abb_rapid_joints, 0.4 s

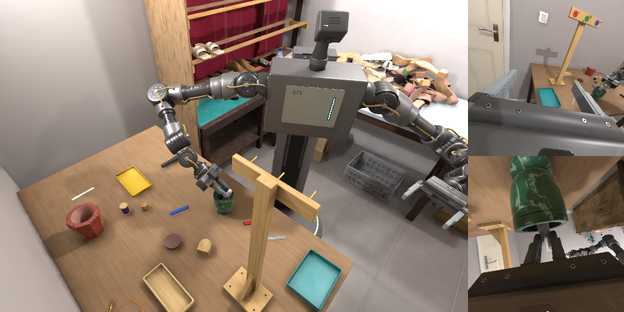R joints 27 81 -56 122 -24 17 50, 393 -287 118, 27 82 -51, -95 31 -1, 19. L joints -3 60 13 123 -34 12 -110, 503 331 306, 67 -74 -7, -74 -67 2, 110. Torso joints 706. Base. Camera 1055 -147 912, -74 -13 -66, -18 98 1
T_ROB_R: MoveAbsJ [27.4,80.7,-56.2,122.2,-24.0,16.9,50.0], vmax, fine, tool0;
T_ROB_R: g_MoveTo 18.6;
T_ROB_L: MoveAbsJ [-2.5,60.2,13.5,123.0,-34.1,12.4,-109.6], vmax, fine, tool0;
T_ROB_L: g_MoveTo 110.0;
Set_torso [705.8];
Set_base [0.0,0.0,0.0];

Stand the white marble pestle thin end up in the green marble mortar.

T_ROB_R: MoveAbsJ [27.4,80.7,-56.2,122.2,-24.1,16.9,50.0], vmax, fine, tool0;
T_ROB_R: g_MoveTo 41.6;
Set_base [0.1,0.0,0.0];
